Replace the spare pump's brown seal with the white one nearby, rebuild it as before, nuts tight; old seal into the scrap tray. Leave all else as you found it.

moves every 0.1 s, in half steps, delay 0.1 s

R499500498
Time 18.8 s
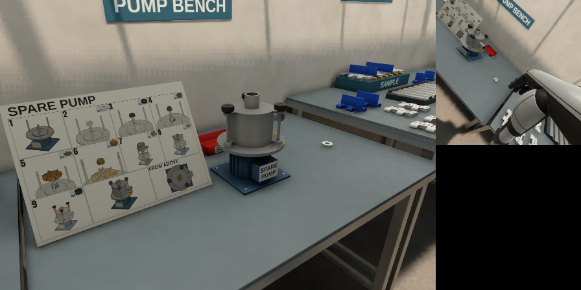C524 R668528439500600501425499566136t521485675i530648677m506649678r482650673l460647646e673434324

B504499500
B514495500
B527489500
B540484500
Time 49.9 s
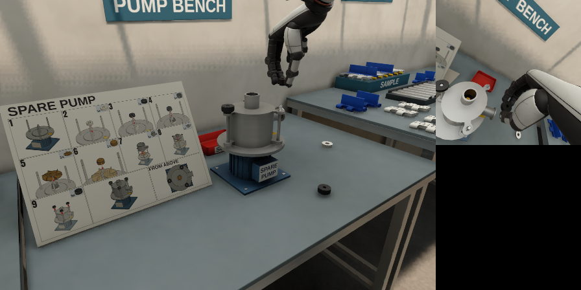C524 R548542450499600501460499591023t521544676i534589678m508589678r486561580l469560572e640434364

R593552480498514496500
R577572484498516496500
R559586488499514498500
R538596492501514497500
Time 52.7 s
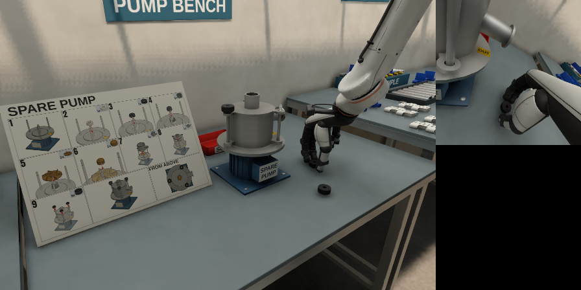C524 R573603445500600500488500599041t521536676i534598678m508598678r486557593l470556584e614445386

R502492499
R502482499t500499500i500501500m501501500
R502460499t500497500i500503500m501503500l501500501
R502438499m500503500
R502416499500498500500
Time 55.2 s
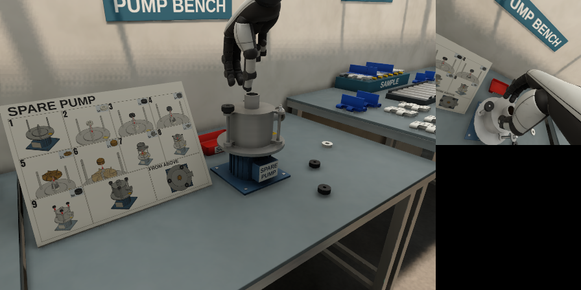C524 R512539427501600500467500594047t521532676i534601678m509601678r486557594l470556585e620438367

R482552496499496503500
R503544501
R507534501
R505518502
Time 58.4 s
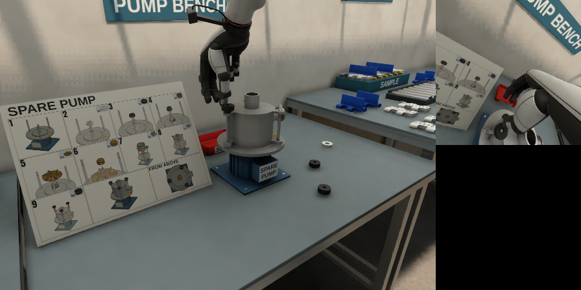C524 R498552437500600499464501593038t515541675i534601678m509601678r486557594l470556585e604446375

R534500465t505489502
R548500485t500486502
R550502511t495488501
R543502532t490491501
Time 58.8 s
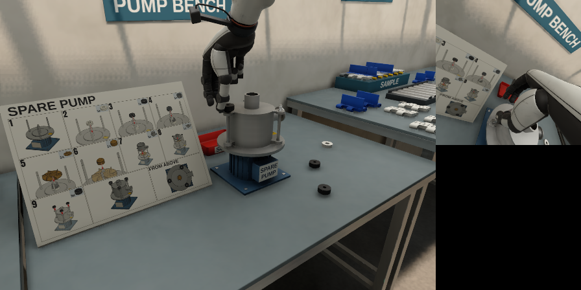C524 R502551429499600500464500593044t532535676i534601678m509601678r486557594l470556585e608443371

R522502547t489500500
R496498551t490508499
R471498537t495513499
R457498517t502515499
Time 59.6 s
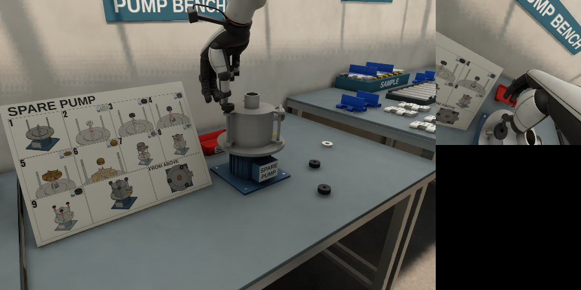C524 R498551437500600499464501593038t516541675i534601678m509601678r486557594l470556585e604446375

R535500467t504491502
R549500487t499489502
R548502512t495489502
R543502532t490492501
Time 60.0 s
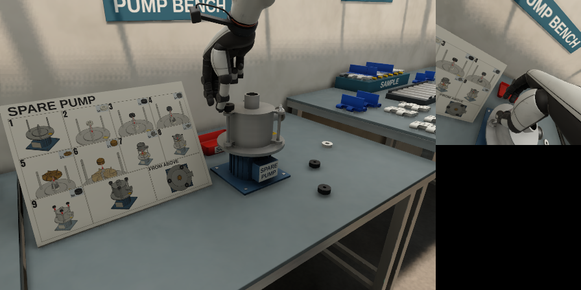C524 R502551429499600500464500593043t533536676i534601678m509601678r486557594l470556585e609443371

R522502547t489500500
R496500549t492508499
R469500536t498511499
R456500515t503510499
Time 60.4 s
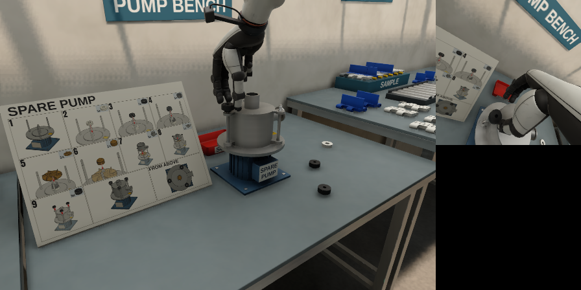C524 R507551437500600499464501593056t516524677i534601678m509601678r486557594l470556585e610443373

R458500488t506507499
R468500467t507501500
R490498453t506496501
R512500453t504493502
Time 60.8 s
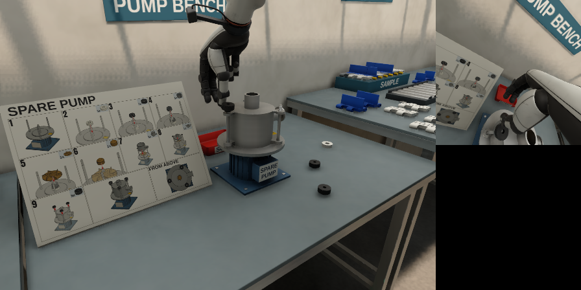C524 R498551437500600499464501593039t519540675i534601678m509601678r486557594l470556585e604446375

R536500469t500492502
R547500483t498493501
R540500482t495496500
R526500476t494500500
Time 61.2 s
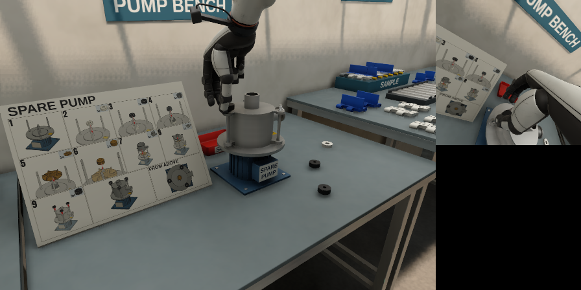C524 R503551429500600500464500593050t526529677i534601678m509601678r486557594l470556585e609443371

R511500481t497501500
Rt499502500
hold
Rt500505500i500496500m500498500
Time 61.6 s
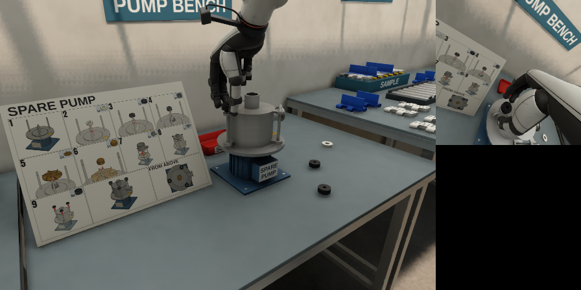C524 R506552426500600500464500593050t521530677i534601678m509601678r486557594l470556585e611442369

Rt500509500i500491500m500492500
Rt500513500i500487500m500488500
Rt500513500i500487500m500488500
Rt500511500i500493500m500489500
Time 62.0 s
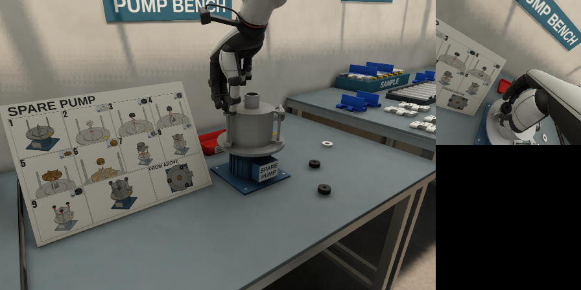C524 R506552426500600500464500593033t521539677i534593678m509594678r486557594l470556585e611442369

Rt500499499i500495499m500495500
Rt500506498i499497499m500499499r500500499l500500499
Rt501514496i499494498m500496497r500500496l500500497
Rt502521495i498493498m500494497l501500496
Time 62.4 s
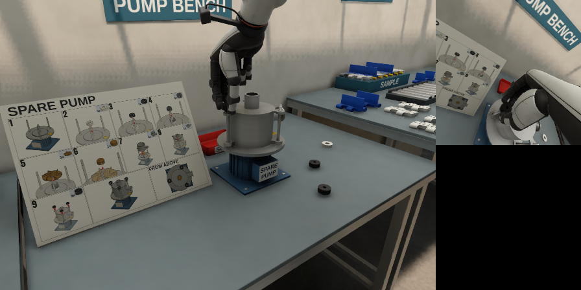C524 R506552426500600500464500593024t521540677i534585678m509587678r486557594l470556585e611442370

Ri498492498m500493497r500500496
R503498501500496500500t502519494i498491497m500492497r500500496l501501496
R503498501500474500500t502520494i499490497r500500496
R504498500500452500500t502521494r500500496l500501497
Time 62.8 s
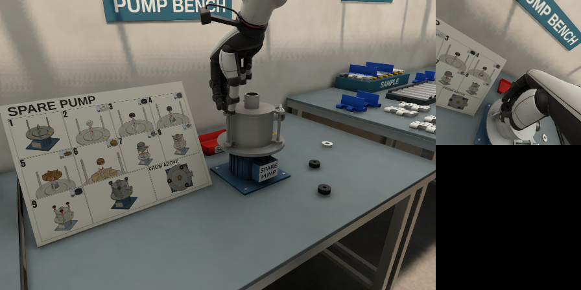C524 R506552426500600500463500593022t522543677i534586678m509587678r486557589l470556580e611442369

R504498498498440501500m499492497r500501496l500501497
R503494501498452501500i498490497r500501496l500501497
R503486501499476503500
R502484499m500491496r499501496l500501497
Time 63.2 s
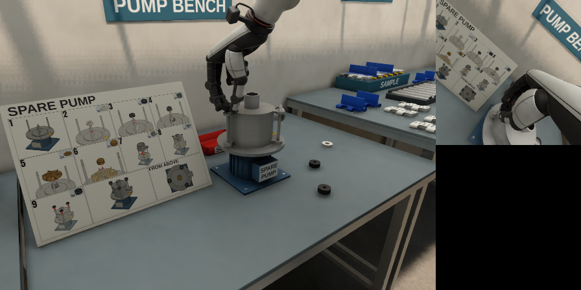C524 R506551426501600500433501574022t522544677i535585678m508587678r486557584l470558576e617439371

hold
R503496501
Rr500502499l500501499
hold
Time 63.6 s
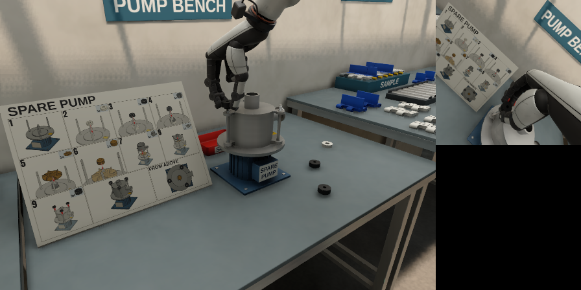C524 R506550426500600500431500572022t522544677i534586678m509587678r486558580l469559573e618439370

R503492501
R503482501r499502499
R502464499500502500500
R502446499500508500500
R518438504500512500500
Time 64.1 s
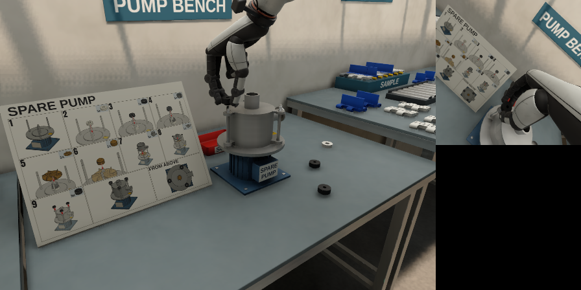C524 R506546426500600500431500572022t522544677i534586678m509587678r485561580l469560573e619438370

R545444518502518499500
R572462529500522500500
R589490536500522500500
R598512540499520498500
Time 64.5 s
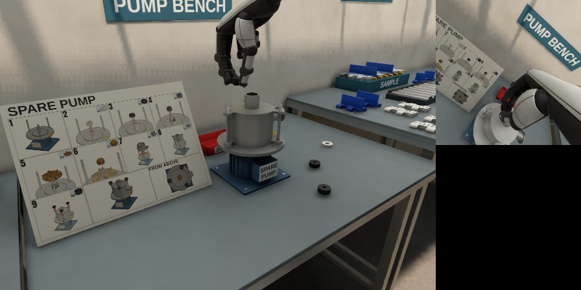C524 R514535429499600500441500581022t522544677i534586678m509587678r485561580l469560573e628436367

R601524541499518498500
R601526541501518497500
R600526539501518497500
R600526539501518497500
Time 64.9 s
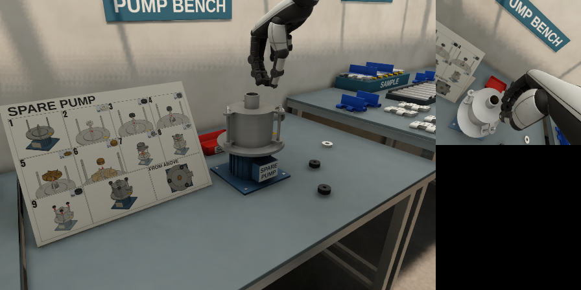C524 R535539438499600500453500588022t522544677i534586678m509587678r485561580l469560573e638434364

R600524539502516499500
R600526539502516499500
R600526539501518497500
R598530538501520497500
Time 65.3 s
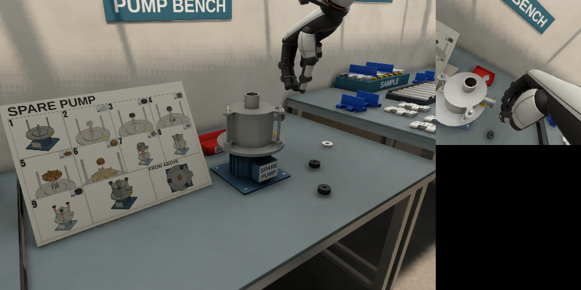C524 R556545447499600500464500593022t522544677i534586678m509587678r485561580l469560573e645433360

R595538537501520497500
R586554533501520497500
R573572530501522497500
R556586523501524497500
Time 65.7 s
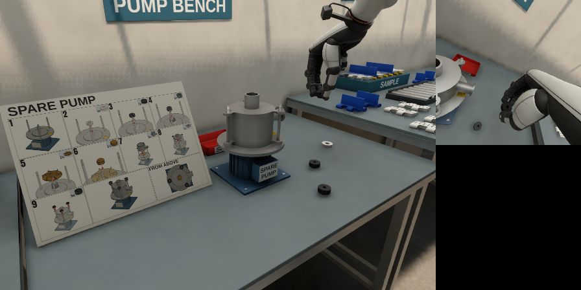C524 R576553455499600500478500598022t522544677i534586678m509587678r485561580l469560573e646433359

R536594513502522499500
R519600506502520499500
R508604503502520499500
R500602500504518498500
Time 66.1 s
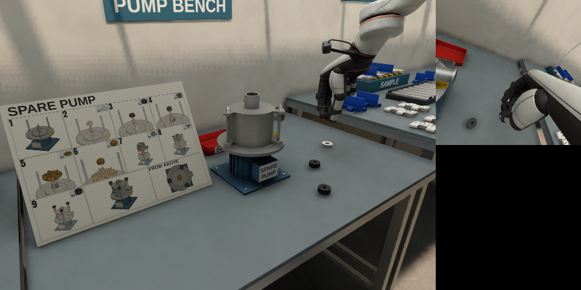C524 R585573459499600499494501600022t522544677i534586678m509587678r485561580l469560573e637435370

R499598498504518498500
R499588498502514499500
R499574498500510500500
R498556496
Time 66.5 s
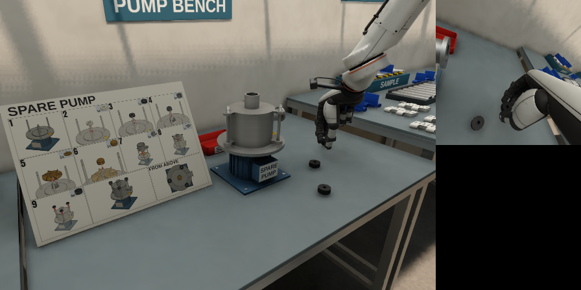C524 R585594459500600499507500600022t522544677i534586678m509587678r485561580l469560573e623441386

R499536498
R500522500503500501500t501512497i498493498m500495498
Rt500502500i500499500m500499500
R501502497t500499500i500501500m500501500
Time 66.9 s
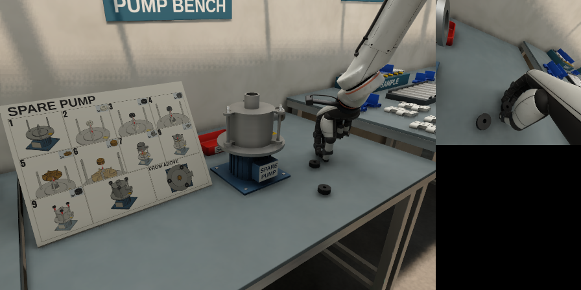C524 R585603459500600500509500600022t522543677i534586678m509587678r485561580l469560573e617446392

Rt500499500i500502500m500501500
Rt500498500i500502500m500502500
Rt500497500i500502500m500502500
Rt500492499i500510499m500507499r500499502l501498503
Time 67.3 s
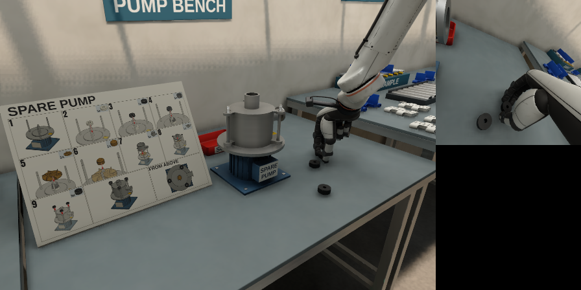C524 R584603459500600500509500600026t521542677i534588679m509590678r485561580l469560573e616446393

Rt500490499i499513499m500509499r501495505l500498504
Rt500491499i499510499m500506500r500497509l501497508
Rt500496500i499502500r500499505l500499505
Rt500502500r500500504l500500504
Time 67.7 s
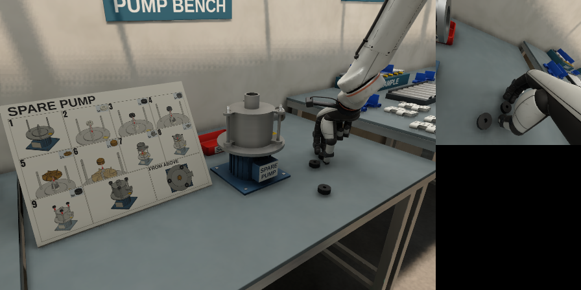C524 R585604459500600500509500600045t521533676i534600678m509598677r486557585l469557577e616446393

Rr500500503l500500502
Rt500501500i500501500r500500506l501498505
Rt500507499i500497499m500496499r500500503l502499502
Rt501513498i500494499m500493498r500501498l501500498
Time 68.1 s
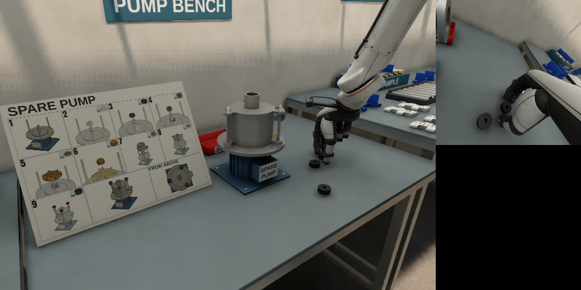C524 R584604459500600500509500600043t521534676i533598678m509598678r486557591l469556582e616446393

R502494499t500500501i500501500m500499500r500500501l501500501
R502484499t500496501i500502501m500503501
R502468499l500500502
R502446499500498500500l500500501
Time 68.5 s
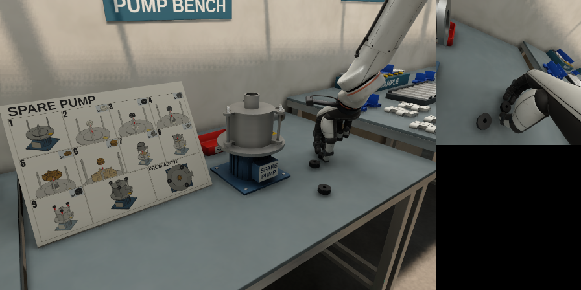C524 R585602459500600500509500600037t522538676i533597678m509595677r486557592l470556584e617445392

R502424499500496500500t500495500i500504500m500505500
R502406499500494500500t500492500i500507500m500508500
R500396500497492499500
R497394499497490499500
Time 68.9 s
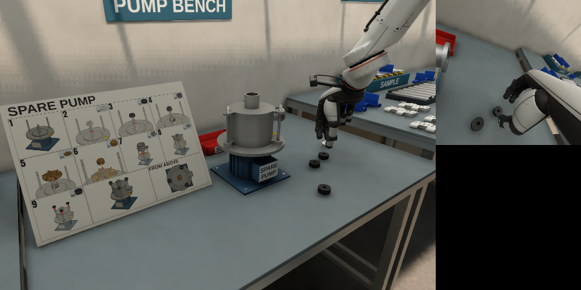C524 R585587459500600501507499600048t521532676i533601678m509601678r486557593l470556585e627438381

R487394496497490499500
R471400488499490498500
R453410483500488500500
R433422478498488501500
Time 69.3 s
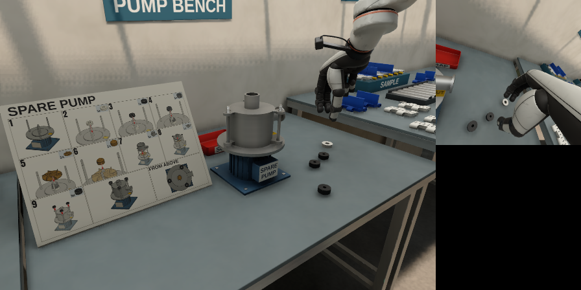C524 R582565458500600501500499600056t521528676i533605678m509605678r486557593l470556585e640434366

R421438472497490499500
R411450469497490499500
R406460469498492501500
R403464468498492501500
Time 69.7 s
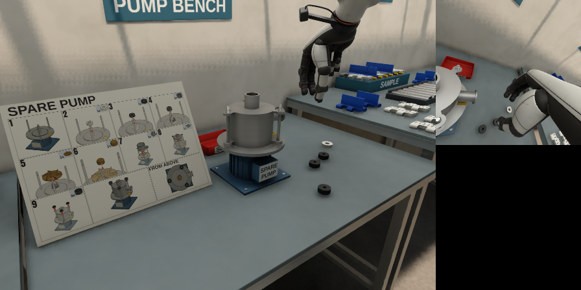C524 R565550452500600501492499600056t521528676i533605678m509605678r486557593l470556585e642433363

R402466466498490501500
R404466465498490501500
R407466466498492501500
R405466467499492503500
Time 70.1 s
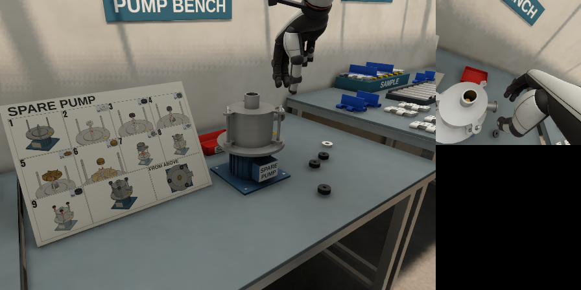C524 R545543444501600500486500599056t521528676i533605678m509605678r486557593l470556585e635434365

R411478469499490503500
R424502473498490501500
R448528481498492501500
R476548492
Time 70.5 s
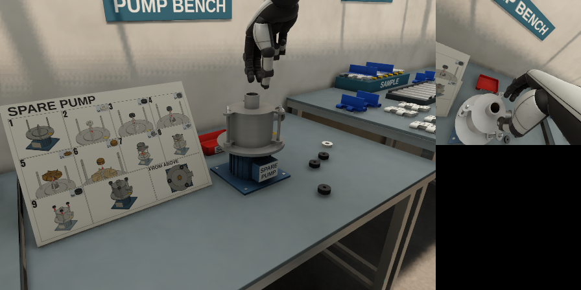C524 R526539437501600500480500598056t521528676i533605678m509605678r486557593l470556585e625437368

R497552499
R505542502
R505524502
R504510500501498502500
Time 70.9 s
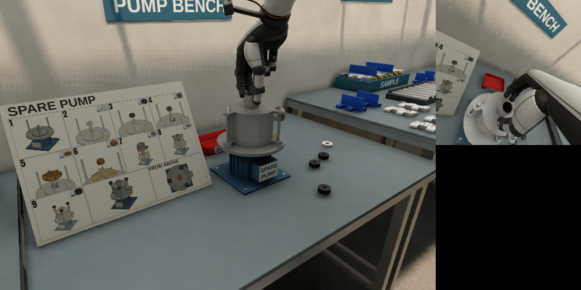C524 R522549436501600500478501597056t521528676i533605678m509605678r486557593l470556585e620438370

hold
hold
Rt500505500i500495500m500495500
Rt500511500i500490500m500490500
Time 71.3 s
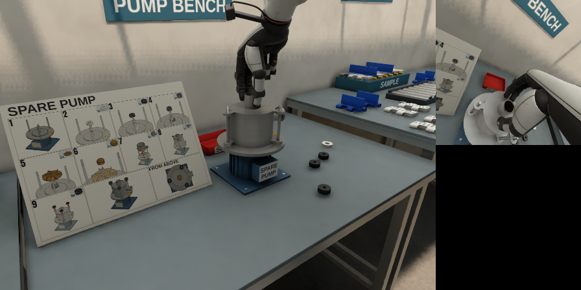C524 R522550436500600500477500597056t521528676i533605678m509605678r486557593l470556585e619438370

Rt500512500i500488500m500488500
Rt500511500i500487500m500488500
Rt500497500i500494500m500495500
Rt500501499i500499499m500498499
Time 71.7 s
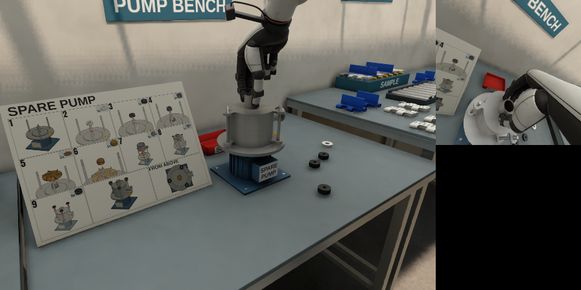C524 R522550436500600500477500597034t521538677i534593678m509594678r486557593l470556585e620438370

Rt501512497i499496498m500495497r500500498l500500498
Rt502523494i499493497m500492496r500500496l501500496
Rt502526493i499490497m499490496r500500496
Ri499489497m499489496r500500496l501501496
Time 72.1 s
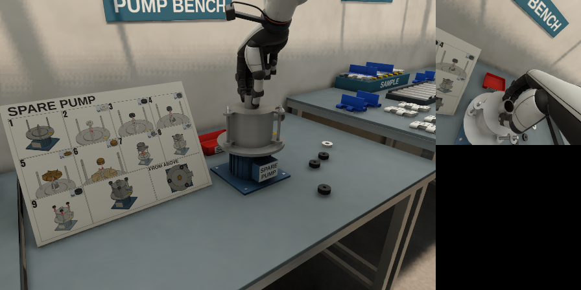C524 R522550436500600500477500597032t522538676i534591678m509593678r486557592l470556583e619438370

Ri498489497m499488496r500500496l501501496
Rr500501496
Rr500501496l500501497
R503494501r500501496l500501497
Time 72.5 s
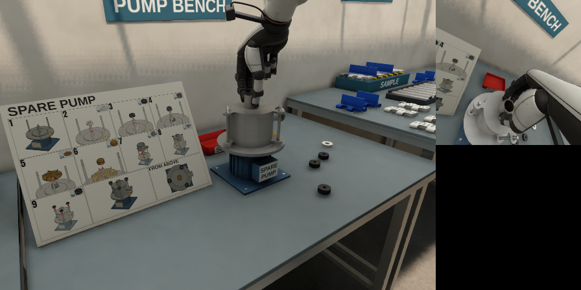C524 R522550436500600500477500597031t522539676i534591678m508592678r486557586l470557578e619438370

R503486501
R503476501r499501496l500501497
R502466499
R502458499
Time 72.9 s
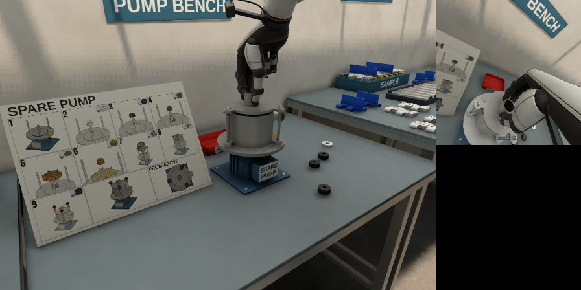C524 R522548436500600500477500597031t522539676i533591678m508592678r486558582l470558575e620438370

R502450499r500502499l500501498
R496446491500498500500
R480446470500494500500
R461458448500490500500r499502499
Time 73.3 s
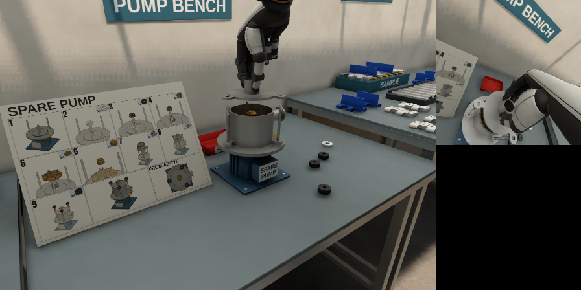C524 R522539436500600500476500597031t522539676i533591678m508592678r486560580l469559572e624437368

R446482428500490500500
R437504420500490500500
R435512414500490500500
R436514416498490501500
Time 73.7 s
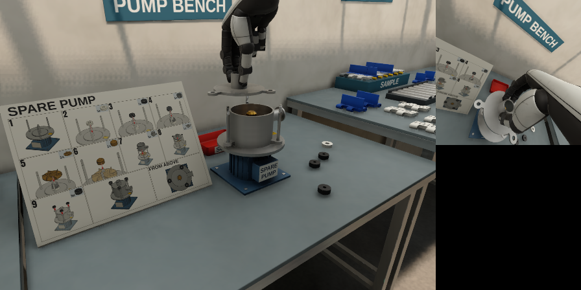C524 R511535422500600501470499595031t522539676i533591678m508592678r485561579l469559572e620438366

R436512418498490501500
R436512418498490501500
R438514417498492501500
R436514416499492503500
